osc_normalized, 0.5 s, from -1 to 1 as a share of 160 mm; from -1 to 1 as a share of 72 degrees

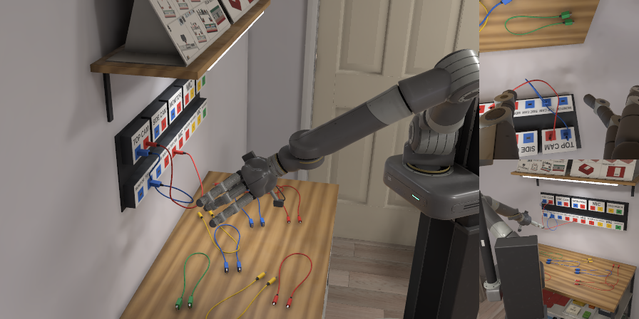R 715 -35 1108, 70 -42 -57, 59 79 14, 127, tips 0 -92 176, 30 124 157, 0 58 178, -30 125 157. Base. Camera 1165 1232 1852, -34 -84 -42, -93 37 1

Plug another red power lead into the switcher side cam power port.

[-0.671, -0.537, -0.328, 0.077, 0.106, 0.003, -0.38, 0.000, 0.000, 0.000, 0.000, 0.000, 0.000, 0.000, -0.119, -0.116, 0.000, 0.000, 0.000, 0.000, 0.000, 0.000]
